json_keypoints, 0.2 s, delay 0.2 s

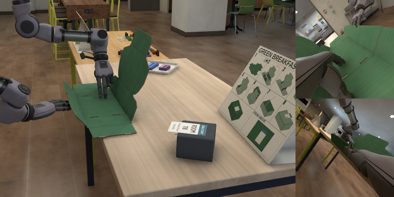R 146 -86 784, 35 31 -88, 68 57 47, 29, tips 56 104 74, 30 143 97, 5 152 103, -19 139 103, -44 120 88. L 372 142 816, 2 -3 -100, 3 100 -3, 96, tips 15 12 123, 26 -106 124, 5 -107 126, -11 -40 66, -27 -37 60. Base. Camera 157 -1343 1345, 26 90 -35, 96 -28 1
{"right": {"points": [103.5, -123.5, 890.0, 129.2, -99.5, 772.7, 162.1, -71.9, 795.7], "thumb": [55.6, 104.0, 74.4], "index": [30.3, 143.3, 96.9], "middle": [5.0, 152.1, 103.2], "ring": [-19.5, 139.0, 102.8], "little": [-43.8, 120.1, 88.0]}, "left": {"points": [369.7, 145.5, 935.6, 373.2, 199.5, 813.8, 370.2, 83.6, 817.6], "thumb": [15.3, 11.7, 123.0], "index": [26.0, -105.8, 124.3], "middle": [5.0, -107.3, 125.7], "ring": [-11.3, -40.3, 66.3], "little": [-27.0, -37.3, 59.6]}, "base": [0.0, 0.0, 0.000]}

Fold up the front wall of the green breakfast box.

{"right": {"points": [155.5, -106.0, 909.6, 180.9, -84.0, 791.8, 214.4, -55.6, 814.8], "thumb": [55.6, 104.3, 74.5], "index": [30.1, 142.8, 97.1], "middle": [5.0, 153.4, 101.8], "ring": [-20.4, 145.9, 96.0], "little": [-44.4, 121.7, 84.9]}, "left": {"points": [367.3, 143.5, 924.7, 368.8, 197.2, 804.6, 365.8, 89.6, 804.7], "thumb": [14.3, 5.7, 124.4], "index": [26.3, -105.6, 124.4], "middle": [5.0, -94.8, 128.3], "ring": [-11.2, -40.3, 66.2], "little": [-26.9, -37.3, 59.5]}}
